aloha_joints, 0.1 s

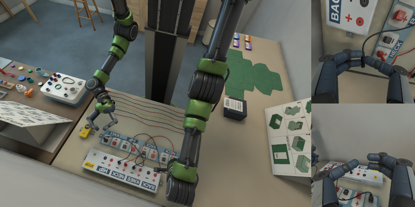R joints 10 -19 92 94 -65 -17, 504 -138 202, 97 25 -7, 25 -97 3, 17, tips 0 -18 130, 12 17 131, -12 17 131. L joints 0 33 40 6 -112 10, 564 214 70, 0 0 -100, -99 -17 0, 2, tips 0 9 127, 12 -10 130, -12 -10 130. Torso joints 783. Base. Camera 664 124 810, -52 -10 -85, -28 96 6
[0.009, 0.570, 0.705, 0.111, -1.959, 0.168, 0.02, 0.000, 0.009, 0.127, 0.012, -0.010, 0.130, -0.012, -0.010, 0.130, 0.182, -0.334, 1.599, 1.636, -1.133, -0.289, 0.14, 0.000, -0.018, 0.130, 0.012, 0.017, 0.131, -0.012, 0.017, 0.131, 0.783, 0.000, 0.000, 0.000]

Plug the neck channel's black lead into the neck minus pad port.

[0.024, 0.478, 0.892, 0.146, -1.984, 0.175, 0.00, 0.000, -0.003, 0.118, 0.012, 0.001, 0.124, -0.012, 0.001, 0.123, 0.182, -0.335, 1.600, 1.636, -1.132, -0.289, 0.14, 0.000, -0.018, 0.130, 0.012, 0.017, 0.130, -0.012, 0.017, 0.131, 0.783, 0.000, 0.000, 0.000]
